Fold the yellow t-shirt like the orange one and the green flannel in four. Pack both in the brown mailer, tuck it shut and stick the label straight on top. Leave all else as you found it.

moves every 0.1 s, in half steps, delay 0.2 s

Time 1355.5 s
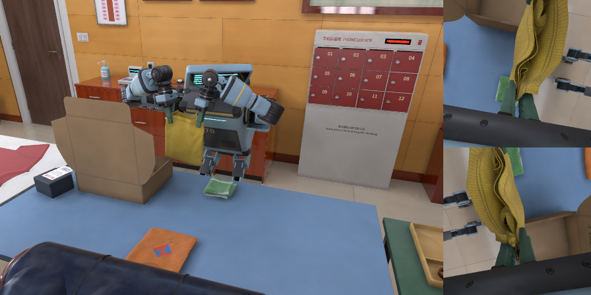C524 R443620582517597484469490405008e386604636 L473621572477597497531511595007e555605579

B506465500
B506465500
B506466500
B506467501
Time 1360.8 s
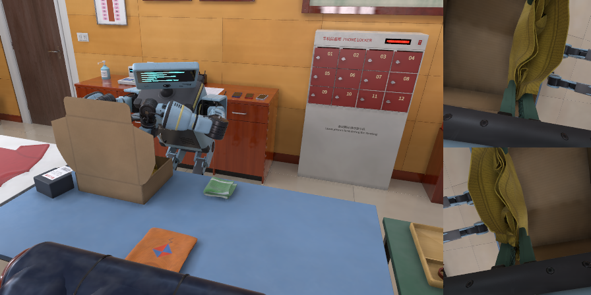C524 R382655591523597504469511406008e317625642 L412657581484597517531489594007e493626584

R490528465504500499500 L488530466504500499500
R490530468504500499500e513508490 L488530466503500500500
R488532469 L490532468503498500500
R490532468503500500500 L490532468
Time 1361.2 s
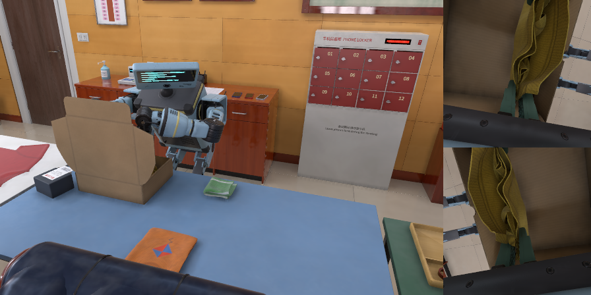C524 R379661584525597508469515406008e320628640 L410662575485597521531485594007e490629584

R490534468 L490532468501500499500
R490534468500500500500 L490534468
R490534468496500501500 L490534468497500500500e487504501
R488534466493500501500 L490534465494500503500e490506501
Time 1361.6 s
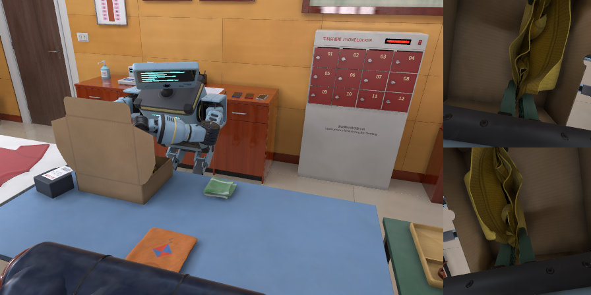C524 R377668577525596510469517406008e323630637 L407670567486596522531483594007e486632584

R488534466493502501500 L488532466492500503500
R490534468493502501500 L488534469492500503500
R490536468492500503500 L490536468492500503500
R490536468492500503500 L490536468492500503500
